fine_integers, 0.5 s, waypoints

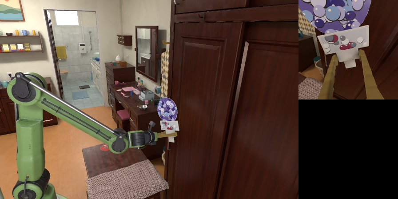R 544 -572 1165, 84 -47 -28, -37 -86 34, 71. Camera -425 -784 1782, 88 31 -37, 34 -94 0
54437,-57197,116505,21613,-1624,14759,7062

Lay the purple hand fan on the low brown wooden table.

55362,-50044,108686,23036,6088,11922,6300
